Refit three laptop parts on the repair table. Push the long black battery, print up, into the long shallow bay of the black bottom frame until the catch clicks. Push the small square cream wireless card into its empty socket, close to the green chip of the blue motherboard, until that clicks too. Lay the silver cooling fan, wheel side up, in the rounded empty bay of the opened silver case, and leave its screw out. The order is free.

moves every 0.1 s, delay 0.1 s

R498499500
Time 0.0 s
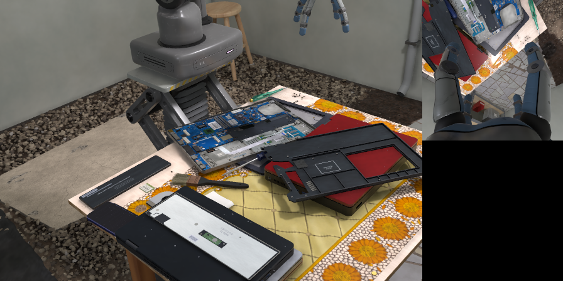C531 R563603549499600500571500570126t500427623i572500623m500572623r428500623e506531582

R498501500
R499507500e500508500
R499514500e500516500
R498521501e500521500
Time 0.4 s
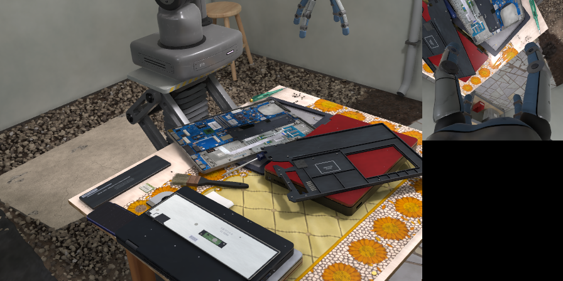C531 R563605549499600500571500570126t500427623i572500623m500572623r428500623e506532582

R498523500e500521500
R499522500e500521500
R499519500e500520500
R499517500e499519500
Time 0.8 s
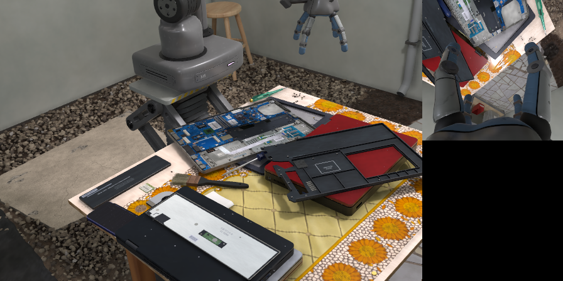C531 R563616549499600500571500570126t500427623i572500623m500572623r428500623e506541582

R498516500e499519500
R498517500e499520500
R499518500e500521500
R499517500e500520500
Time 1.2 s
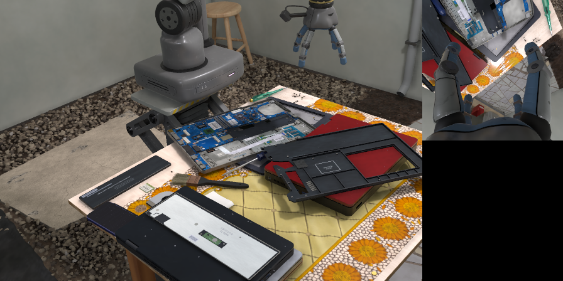C531 R563624549499600500571500570126t500427623i572500623m500572623r428500623e506550582

R499512501e499519501
hold
R498499500
hold
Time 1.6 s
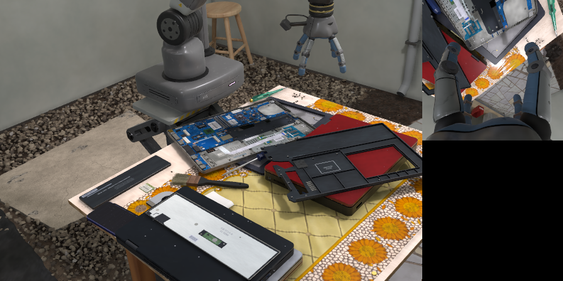C531 R563629549499600500571500570126t500427623i572500623m500572623r428500623e506558582

hold
hold
R489501496500502500500t500505500i494500500m500494500r506500500
R478501491500503500500t500512500i488500500m500488500r512500500
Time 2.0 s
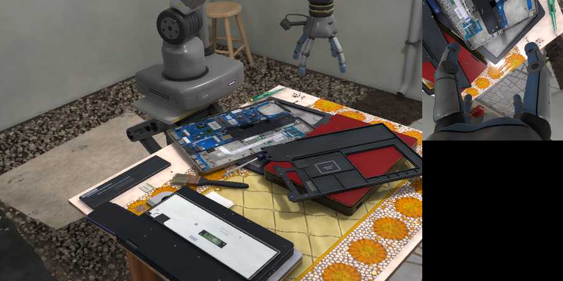C531 R563629548499600500571500570126t500428623i572500623m500572623r428500623e506557582

R467502485500505500500t500511500i489500500m500489500r511500500
R459503481500507500500t500509499i490500499m500490499r510500499
R454505479500508500500t500506499i497500499m500497499r503500499
R451506478500508500500t500503500
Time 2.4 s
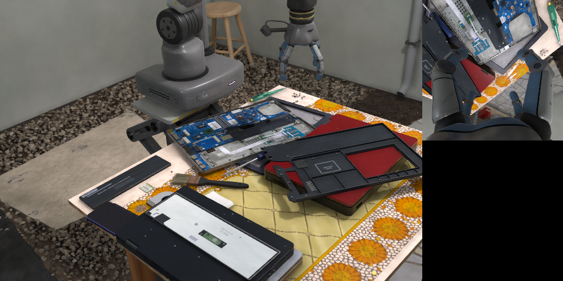C531 R548630541500600501577500564104t500441623i558500623m500558623r442500623e498553581

R449506477499508500500t500507502i482500501m500482501r518500501
R449507477499508500500t500499500i498500500m500498500r502500500
R450508477500508500500t500507500i485500500m500485500r515500500
R450508477500509501500t500498499i507500499m500507499r493500499
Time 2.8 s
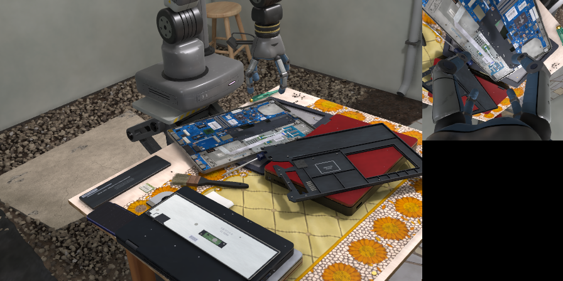C531 R526634531500600500584499554092t500445624i550500624m500550624r450500624e489550580

R450508477500509501500
R450508477499508500500
R450509478499508501500
R450510478500508501500
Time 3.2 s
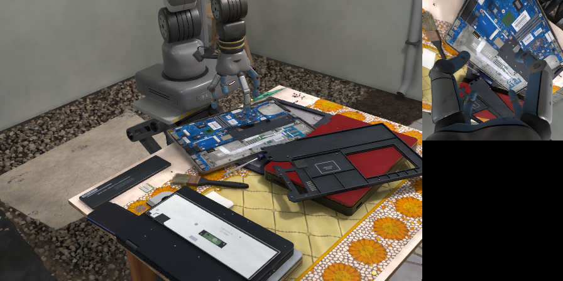C531 R505638520501600500591499542098t500444623i555500623m500555623r445500623e482550577

R451511478500508501500
R451511477499508500500
R451511477499508500500
R451511478500509501500
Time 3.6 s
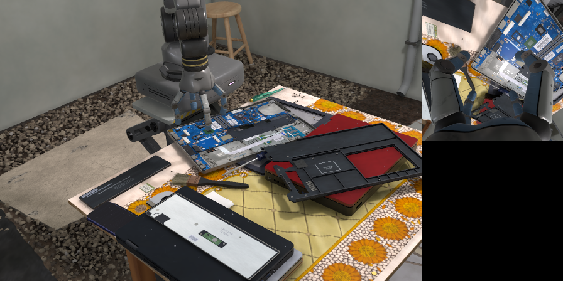C531 R483643510501600500595499530099t500444623i556500623m500556623r444500623e476552570

R451511478500509501500
R451512478499508501500
R451512478499508501500
R452513478500508500500
